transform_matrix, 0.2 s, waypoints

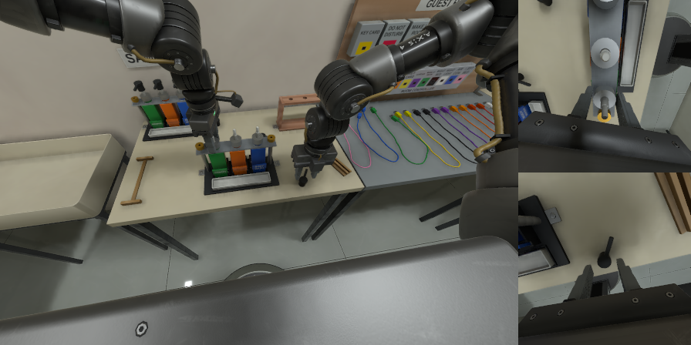R 417 -207 857, 0 0 -100, -4 -100 0, 43. L 519 69 941, 0 0 -100, -98 21 0, 41. Base. Camera 122 -11 1315, 58 -9 -81, -15 -99 0
right matrix: 0.999 -0.038 -0.001 0.417 -0.038 -0.999 0.003 -0.207 -0.002 -0.003 -1.000 0.857; gripper: 0.043
left matrix: -0.207 -0.978 -0.002 0.519 -0.978 0.207 0.000 0.069 0.000 0.002 -1.000 0.941; gripper: 0.041
base: 0.000 0.000 0.000

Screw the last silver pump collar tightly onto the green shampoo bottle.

left matrix: -0.182 -0.983 -0.002 0.519 -0.983 0.182 0.000 0.069 0.000 0.002 -1.000 0.941; gripper: 0.032
